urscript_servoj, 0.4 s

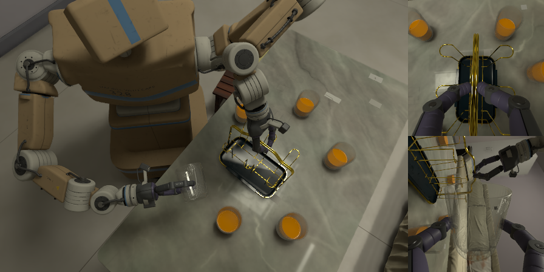R joints 86 12 -64 83 -28 21 66, 490 145 204, -4 100 -1, 11 1 99, 67, tips 0 -42 146, 0 42 146. L joints 11 144 38 136 -71 23 -59, 399 385 210, 30 30 -91, 70 -71 0, 5, tips 0 9 145, 0 -12 146. Torso joints 47. Camera 677 167 906, -43 4 -90, 11 99 -1
servoj([1.4935, 0.2104, -1.1249, 1.4414, -0.4912, 0.3625, 1.1539]) # right
rq_move(120) # right
set_thumb([0.000, -0.042, 0.146]) # right
set_index([0.000, 0.042, 0.146]) # right
servoj([0.1884, 2.5050, 0.6570, 2.3821, -1.2358, 0.4022, -1.0343]) # left
rq_move(246) # left
set_thumb([0.000, 0.009, 0.145]) # left
set_index([0.000, -0.012, 0.146]) # left
set_torso([0.047])

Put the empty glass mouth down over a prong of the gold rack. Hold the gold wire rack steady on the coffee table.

servoj([1.5553, 0.1536, -1.2368, 1.4294, -0.3605, 0.4186, 0.6912]) # right
rq_move(151) # right
set_thumb([0.000, -0.016, 0.140]) # right
set_index([0.000, 0.003, 0.135]) # right
servoj([0.1895, 2.5027, 0.6554, 2.3816, -1.2360, 0.4030, -1.0354]) # left
rq_move(255) # left
set_thumb([0.000, -0.013, 0.133]) # left
set_index([0.000, 0.021, 0.127]) # left
